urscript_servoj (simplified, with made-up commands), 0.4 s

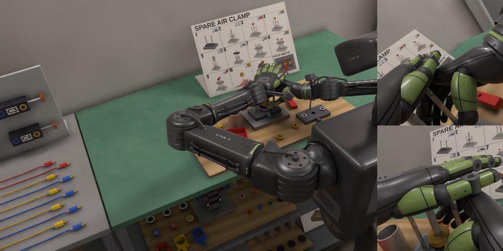R joints 62 44 -77 114 12 -33 120, 522 -1 90, 21 83 -52, 97 -9 24, 46, tips 15 16 125, 21 77 126, 4 77 125, -13 78 122, -28 80 110. L joints 91 33 -99 107 29 -31 69, 533 -40 103, 34 -37 -87, -63 59 -50, 29, tips 56 -104 74, 27 -143 97, 4 -153 102, -17 -145 97, -40 -123 85. Torso joints 366. Base. Camera -442 588 910, 75 -22 -63, -38 -92 -12
right: servoj([1.0766, 0.7652, -1.3427, 1.9923, 0.2023, -0.5785, 2.0865])
right: rq_move(133)
right: set_thumb([0.015, 0.016, 0.125])
right: set_index([0.021, 0.077, 0.126])
right: set_middle([0.004, 0.077, 0.125])
right: set_ring([-0.013, 0.078, 0.122])
right: set_little([-0.028, 0.080, 0.110])
left: servoj([1.5829, 0.5845, -1.7336, 1.8762, 0.5029, -0.5430, 1.2097])
left: rq_move(177)
left: set_thumb([0.056, -0.104, 0.074])
left: set_index([0.027, -0.143, 0.097])
left: set_middle([0.004, -0.153, 0.102])
left: set_ring([-0.017, -0.145, 0.097])
left: set_little([-0.040, -0.123, 0.085])
set_torso([0.366])
set_base([0.000, 0.000, 0.0000])

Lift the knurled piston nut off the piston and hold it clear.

right: servoj([1.0780, 0.7655, -1.3442, 1.9872, 0.2062, -0.5712, 2.0853])
right: rq_move(204)
right: set_thumb([0.015, 0.031, 0.125])
right: set_index([0.021, 0.063, 0.126])
right: set_middle([0.004, 0.064, 0.125])
right: set_ring([-0.013, 0.064, 0.122])
right: set_little([-0.028, 0.069, 0.110])
left: servoj([1.4962, 0.5876, -1.7066, 1.8641, 0.4159, -0.5279, 1.2453])
left: set_ring([-0.018, -0.145, 0.097])
set_base([0.000, 0.000, 0.0001])
